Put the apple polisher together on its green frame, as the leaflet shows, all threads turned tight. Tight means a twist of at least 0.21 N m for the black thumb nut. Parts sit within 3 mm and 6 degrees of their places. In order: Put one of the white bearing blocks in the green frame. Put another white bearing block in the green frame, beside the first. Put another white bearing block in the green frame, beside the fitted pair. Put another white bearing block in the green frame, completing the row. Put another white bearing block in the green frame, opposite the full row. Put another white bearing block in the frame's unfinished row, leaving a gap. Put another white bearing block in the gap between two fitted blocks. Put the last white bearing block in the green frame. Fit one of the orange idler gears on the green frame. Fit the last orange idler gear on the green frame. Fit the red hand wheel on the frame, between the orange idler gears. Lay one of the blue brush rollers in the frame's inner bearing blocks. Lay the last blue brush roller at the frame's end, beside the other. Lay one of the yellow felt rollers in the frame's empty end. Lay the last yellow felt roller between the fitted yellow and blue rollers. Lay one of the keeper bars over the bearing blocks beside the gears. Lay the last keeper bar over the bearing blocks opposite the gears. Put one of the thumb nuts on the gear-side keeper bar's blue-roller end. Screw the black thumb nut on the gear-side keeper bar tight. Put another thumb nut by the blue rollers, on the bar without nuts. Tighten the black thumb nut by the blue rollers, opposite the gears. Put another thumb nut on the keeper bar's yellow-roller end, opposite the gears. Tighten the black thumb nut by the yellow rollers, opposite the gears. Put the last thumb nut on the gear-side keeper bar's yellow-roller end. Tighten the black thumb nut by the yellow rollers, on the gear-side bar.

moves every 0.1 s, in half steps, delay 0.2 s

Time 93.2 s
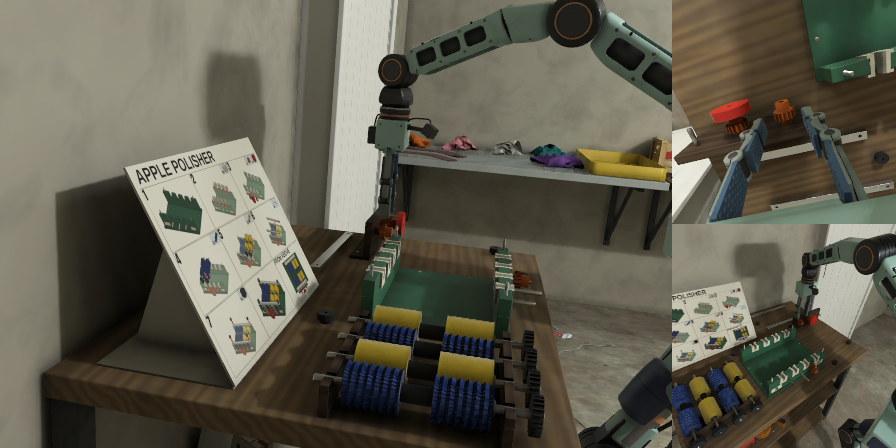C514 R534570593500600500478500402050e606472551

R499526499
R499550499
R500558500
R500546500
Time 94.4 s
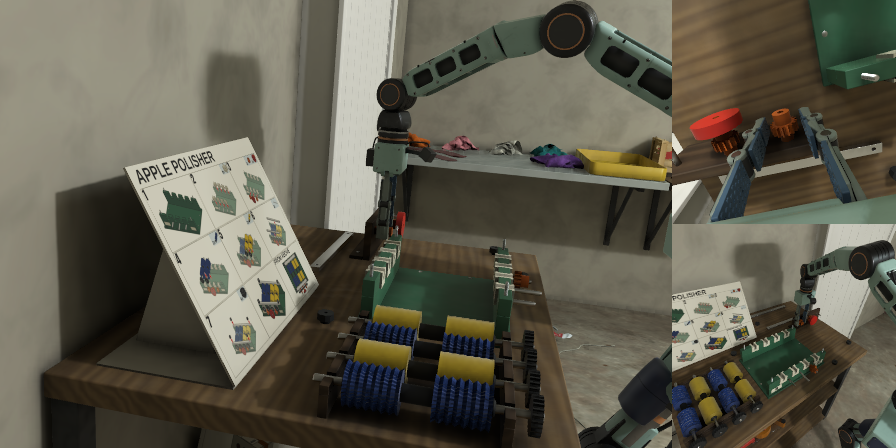C514 R534582592500600500478500402033e603477552

hold
hold
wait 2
Re507498520
R500502500e517496541
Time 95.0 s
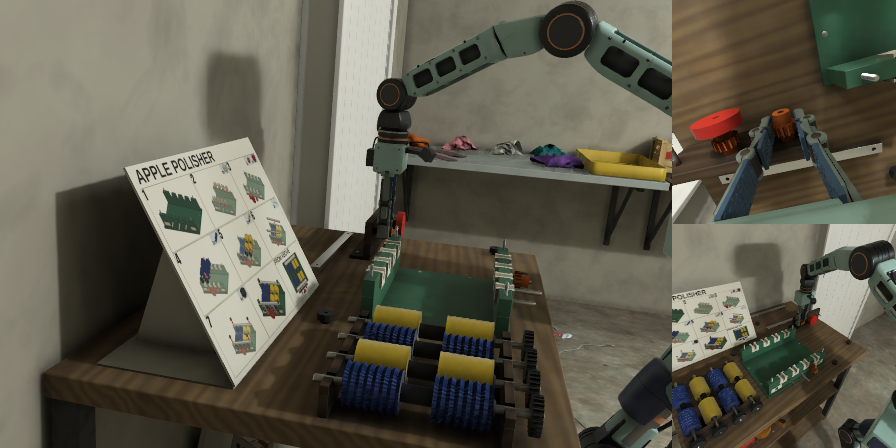C514 R534582592500600500478500402029e603477552

Re520498546
Re519502545
Re519504545
Re517508546
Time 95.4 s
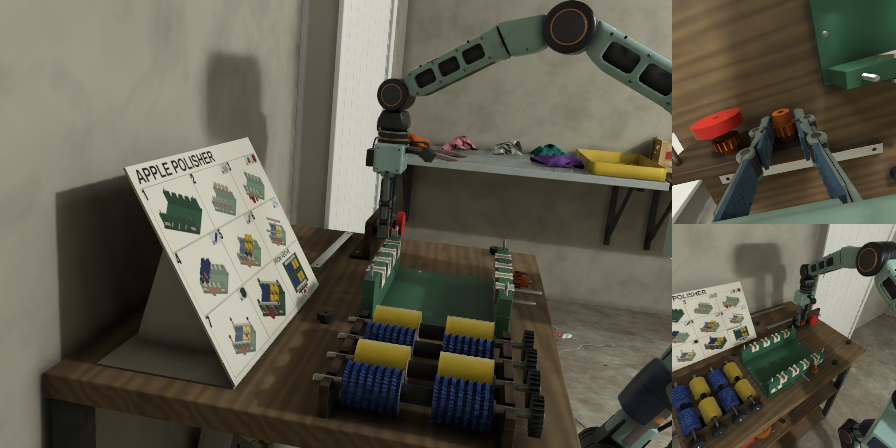C514 R534582592500600500478500402029e607476561

Re519510545
R501502499497500500500e516516545
Re517518544
Re517522544
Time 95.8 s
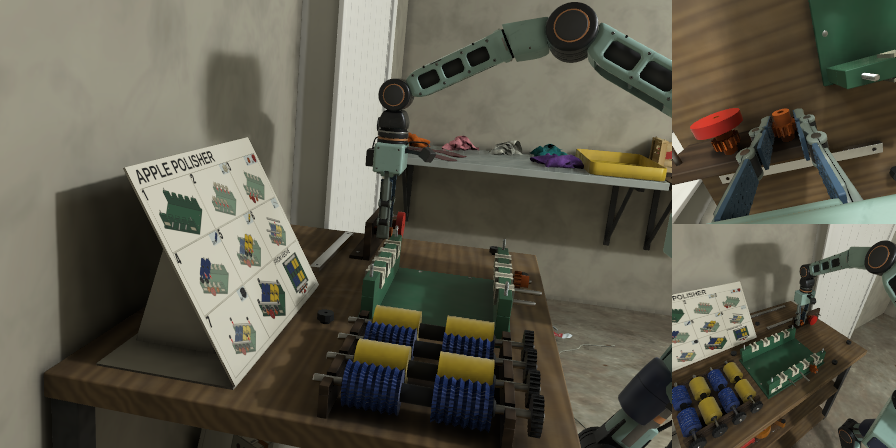C514 R534582592500600500478500402029e611478570

Re516524542
Re515526541
R499504499e515532541
Re515538541
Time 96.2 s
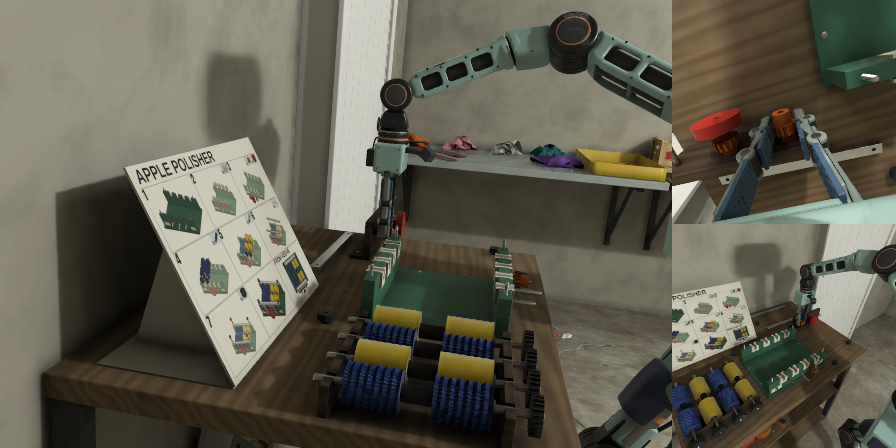C514 R534582592500600500478500402029e615483579

R512504495e520524538
R535504491e532492530
R553502485e540470524
R560502484
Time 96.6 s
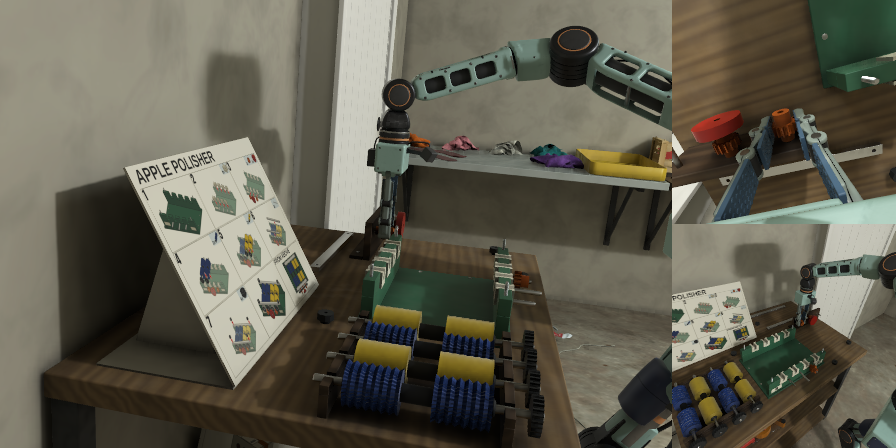C514 R536582592500600500478500402029e620486586

R559500477499500499500
R560496465
R563486444
R567478419e539440484
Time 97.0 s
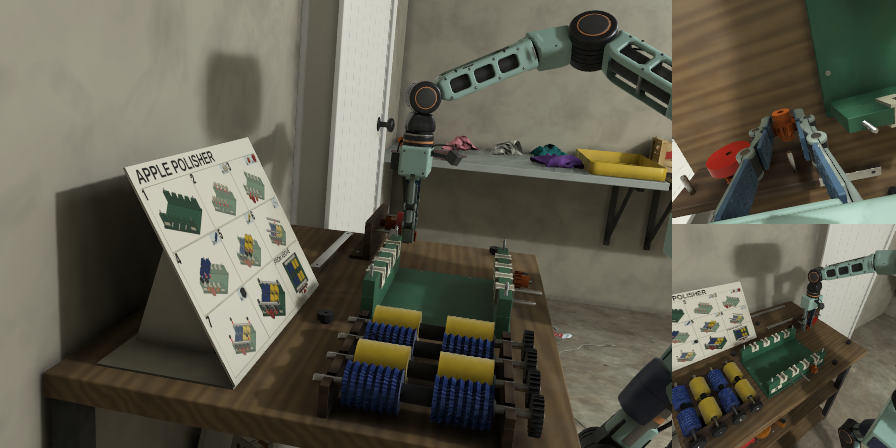C514 R549582586500600500478500402029e630476589

R569472403e540438475
R571468396e536436465
R571464396e535436458
R568464396e532440455
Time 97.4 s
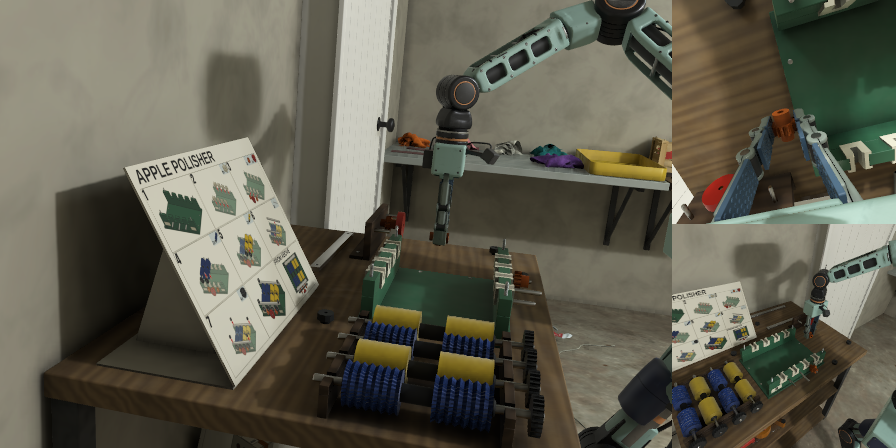C514 R564576567499600500478500402029e639462583

R570466395e533444452
R568466396e531448448
R570466395e533450444
R569464394e536454441
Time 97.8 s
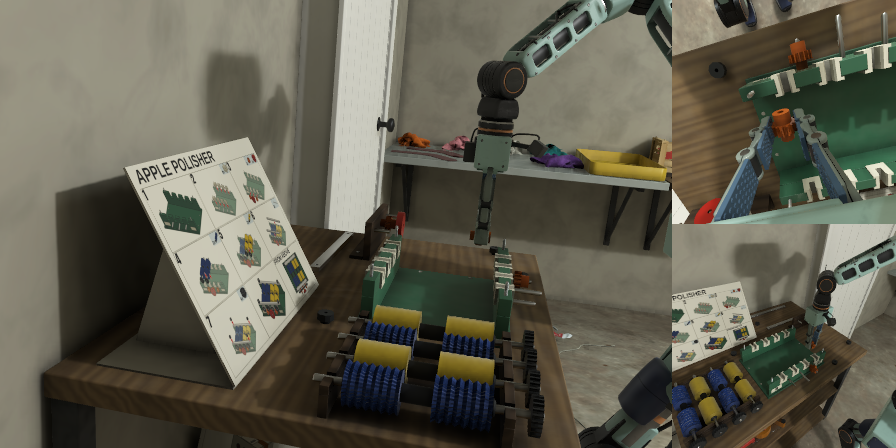C514 R580569544500600500478500402029e646449572

R569464394499500499500e536458438
R567464395e538462437
R567466395e539466439
R567468395e537474446
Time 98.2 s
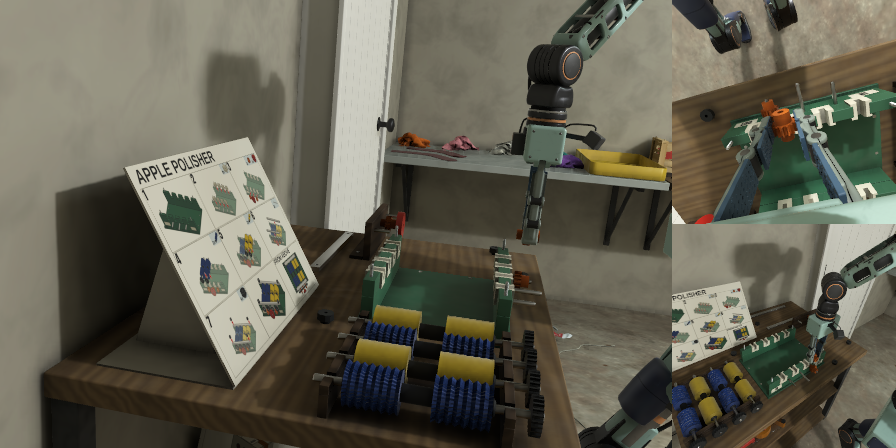C514 R595562522500600501478501402029e655438557

R554488407e509486462
R522528435e458506489
R497560457e414528512
R476586476e391544516
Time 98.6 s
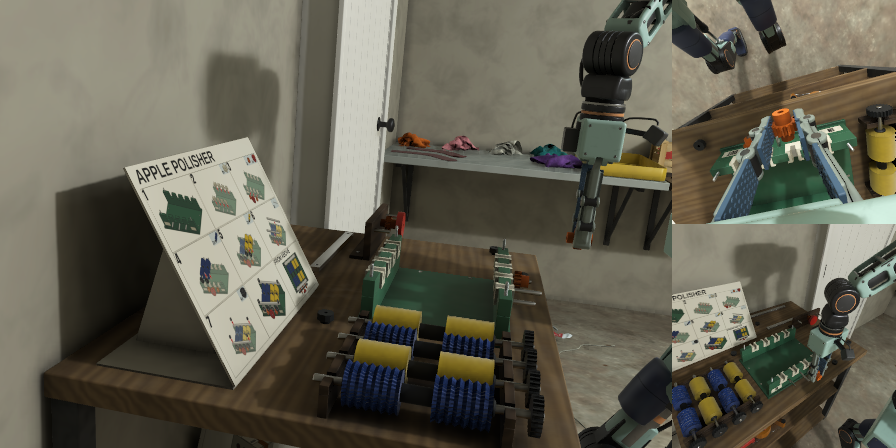C514 R606561503500600501478501403029e656435548

R463602495e385554506
R463596504e402550499
R471574507e430540493
R481542506
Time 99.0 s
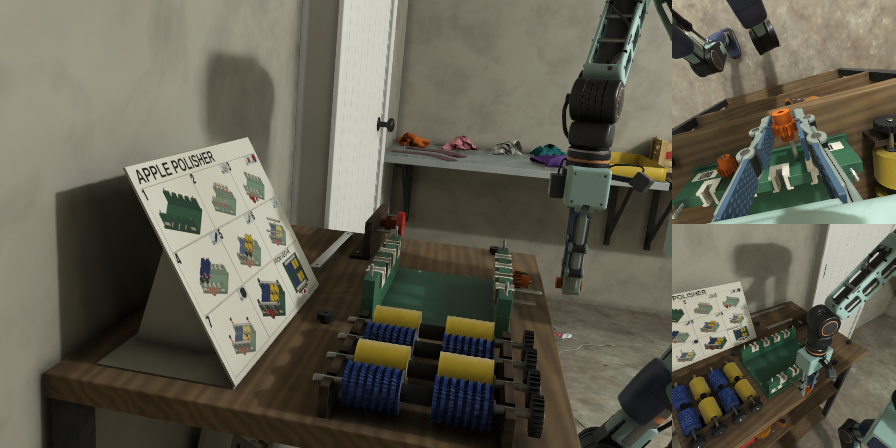C514 R600581501502600500478500402029e632446550

hold
hold
R499498499
hold
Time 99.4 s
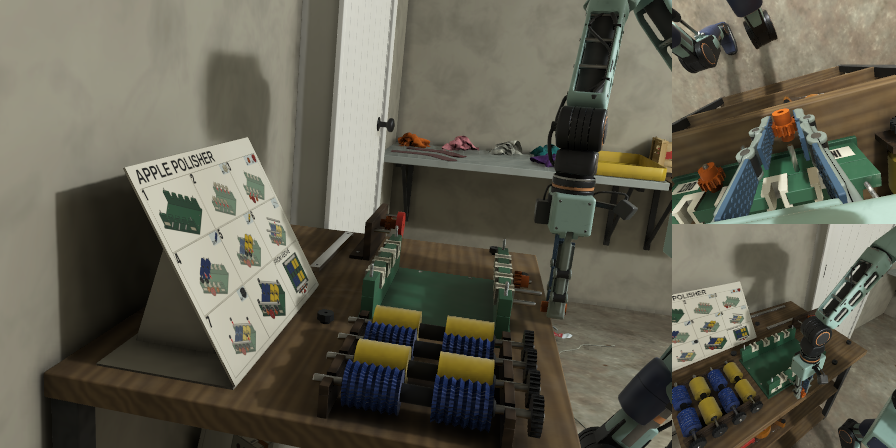C514 R597587502500600500478500402029e627449549

R496500501
R491498502
R484496503
R478498506
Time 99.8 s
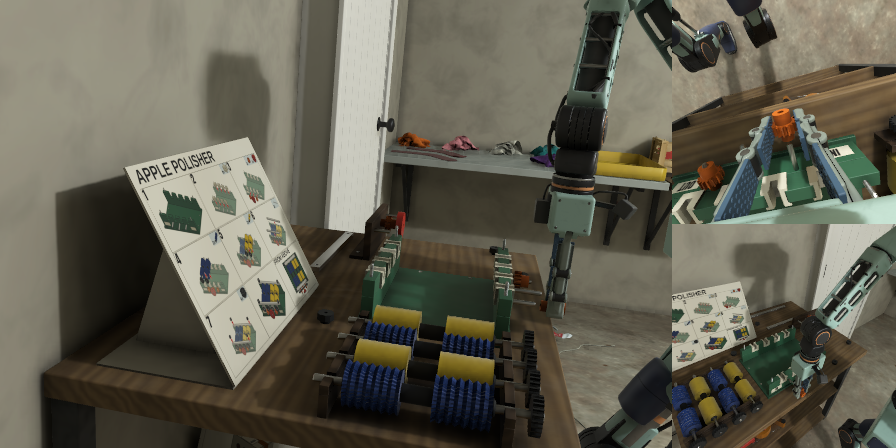C514 R596586502500600500478500402029e627449549

R483500505
hold
hold
R481500503
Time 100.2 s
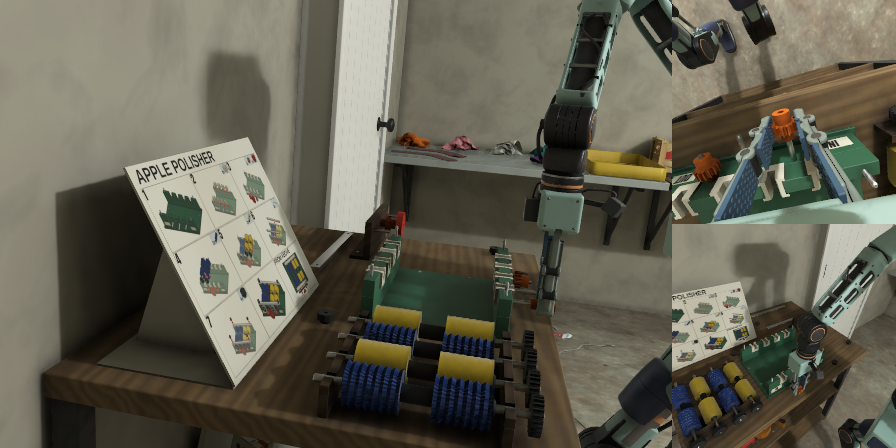C514 R593586503500600500478500402029e626451551

R464500508
R458500510
R464500508
R480500504
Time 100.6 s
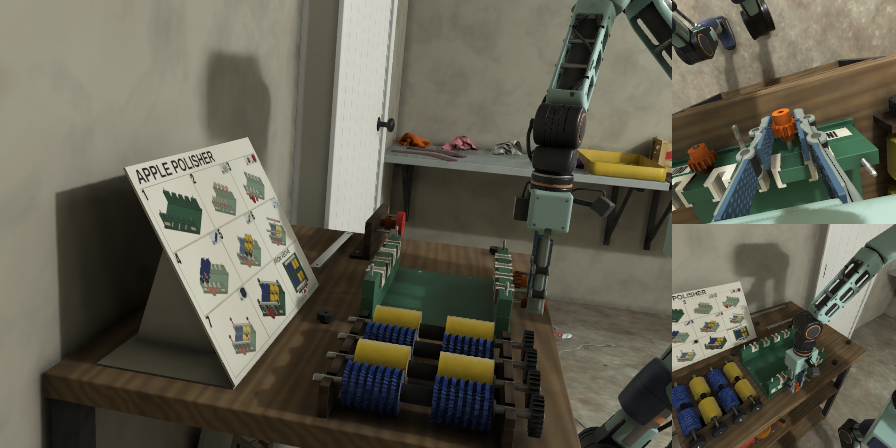C514 R587586504501600500478500402029e624453552

R493500501
hold
hold
R500500500500500500513
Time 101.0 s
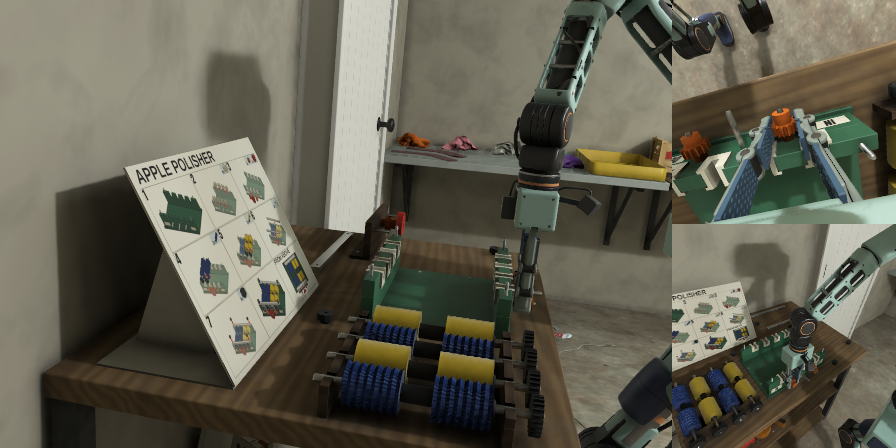C514 R585586504500600500478500402029e623454552

hold
hold
hold
R500486500
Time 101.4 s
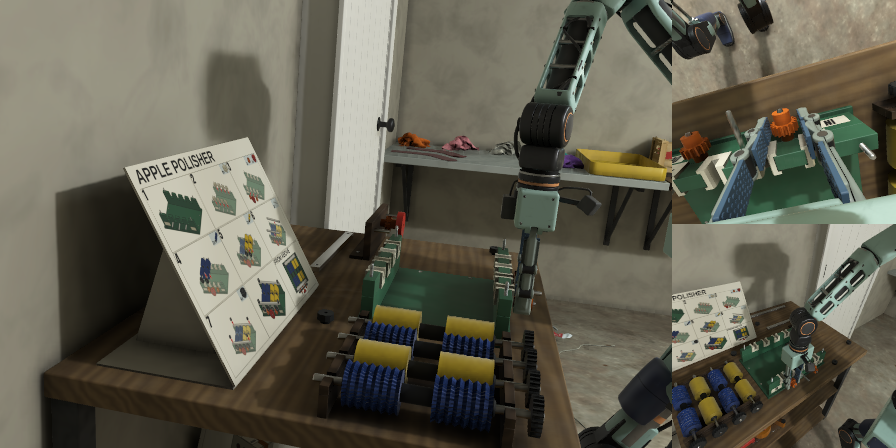C514 R584586505500600500478500402042e623454552

R500464500e522486507
R500448500e533480510
R500442500e538476506
R495436510e542474508
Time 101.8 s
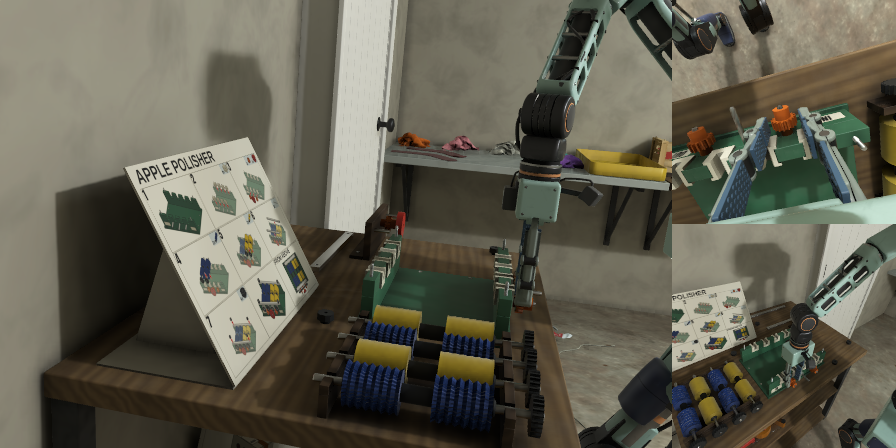C514 R584580504500600500478500402042e627451554

R490430525e547476517
R478440554e544486528
R462462587e532500542
R451482610e518514551
